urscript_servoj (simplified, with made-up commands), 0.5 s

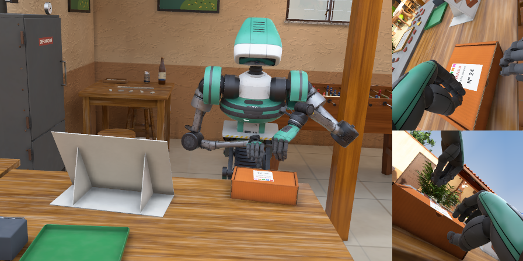R joints 7 19 -71 121 -85 -74 78, 373 29 861, 82 -2 -57, 57 -2 82, 28, tips 15 25 125, 21 68 125, 4 69 125, -13 69 122, -28 71 109. L joints 44 45 -32 125 61 -81 4, 456 104 922, 2 0 -100, -66 75 -1, 0, tips 11 -41 122, 21 -50 125, 4 -53 125, -13 -52 122, -27 -55 109. Torso joints 217. Base. Camera 2127 -80 1461, -96 -9 -26, -10 99 4
right: servoj([0.1225, 0.3357, -1.2364, 2.1067, -1.4786, -1.2970, 1.3691])
right: rq_move(180)
right: set_thumb([0.015, 0.025, 0.125])
right: set_index([0.021, 0.068, 0.125])
right: set_middle([0.004, 0.069, 0.125])
right: set_ring([-0.013, 0.069, 0.122])
right: set_little([-0.028, 0.071, 0.109])
left: servoj([0.7734, 0.7820, -0.5603, 2.1732, 1.0683, -1.4136, 0.0768])
left: rq_move(255)
left: set_thumb([0.011, -0.041, 0.122])
left: set_index([0.021, -0.050, 0.125])
left: set_middle([0.004, -0.053, 0.125])
left: set_ring([-0.013, -0.052, 0.122])
left: set_little([-0.027, -0.055, 0.109])
set_torso([0.217])
set_base([0.000, 0.000, 0.0000])

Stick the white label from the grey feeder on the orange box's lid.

right: servoj([0.0990, 0.4598, -1.2087, 2.3147, -1.4281, -1.3060, 1.2819])
right: rq_move(149)
right: set_thumb([0.015, 0.019, 0.125])
right: set_index([0.021, 0.074, 0.126])
right: set_middle([0.004, 0.074, 0.125])
right: set_ring([-0.013, 0.075, 0.122])
right: set_little([-0.028, 0.076, 0.109])
left: servoj([0.7107, 0.9439, -0.3920, 2.1368, 1.2649, -1.3957, -0.0727])
left: rq_move(197)
left: set_thumb([0.014, -0.026, 0.124])
left: set_index([0.021, -0.067, 0.125])
left: set_middle([0.004, -0.067, 0.125])
left: set_ring([-0.013, -0.067, 0.122])
left: set_little([-0.027, -0.068, 0.109])
set_base([0.000, 0.000, -0.0001])
